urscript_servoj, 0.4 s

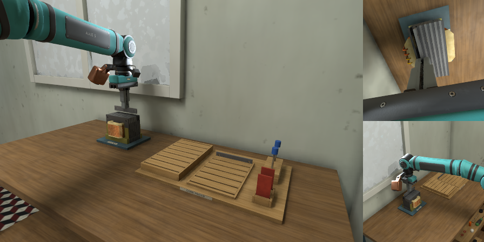R joints 14 18 79 0 83 -81, 815 -190 149, 0 0 -100, -92 40 0, 3. Camera -12 -509 324, 96 10 -27, 11 -99 1
servoj([0.2469, 0.3076, 1.3749, 0.0005, 1.4532, -1.4069])
rq_move(248)

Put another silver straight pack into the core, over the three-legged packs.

servoj([0.2472, 0.3088, 1.3889, -0.0005, 1.4390, -1.4072])
rq_move(255)
